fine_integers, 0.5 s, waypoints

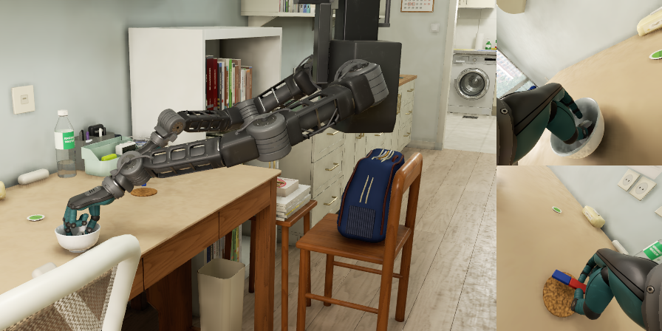R 671 -140 39, 0 0 -100, 100 10 0, 5, tips 17 31 107, 19 56 108, 7 45 63, -10 43 56. L 805 343 40, 24 7 -97, -93 -28 -25, 10, tips 15 -29 124, 16 -65 126, 7 -44 70, -10 -42 62. Base. Camera 536 1752 579, -11 -96 -25, -99 12 1
67125,-14033,3907,-21072,-23263,-31,453,1653,3084,10651,1854,5609,10845,662,4465,6255,-998,4298,5603,80488,34338,3952,-23510,17470,-2261,1028,1477,-2915,12406,1609,-6490,12551,656,-4396,7007,-994,-4161,6152,0,0,0

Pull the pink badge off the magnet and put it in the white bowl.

67134,-14030,3926,-21073,-23274,-30,0,1726,3488,10407,2032,4616,10237,664,4473,6257,-994,4222,5561,80593,34357,10636,-23519,17478,-2243,2194,1477,-2099,12407,1455,-7248,12530,658,-4368,7404,-969,-4084,6463,0,-1,-3
